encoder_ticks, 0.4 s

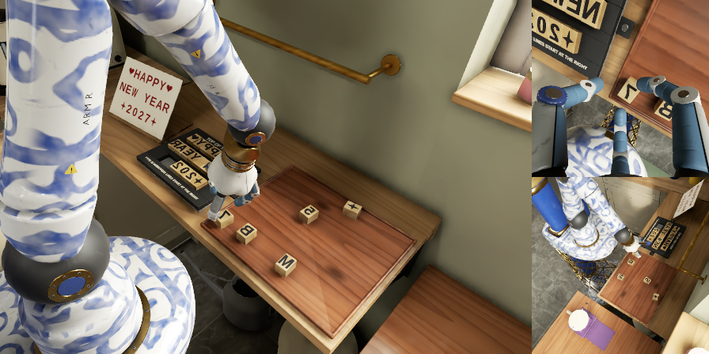R joints 10 12 8 137 34 35 66, 373 71 63, 4 34 -94, -11 -93 -34, 48, tips 0 -32 147, 27 16 146, -28 16 147. Torso joints 584. Base. Camera 20 -359 605, 57 51 -65, 69 -72 4
2160,2182,2135,3605,2429,2444,2801,48,0,-32,147,27,16,146,-28,16,147,584,0,0,2048

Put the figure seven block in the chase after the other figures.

2158,2197,2144,3615,2445,2420,2785,48,0,-32,147,28,16,147,-28,16,147,584,0,0,2048
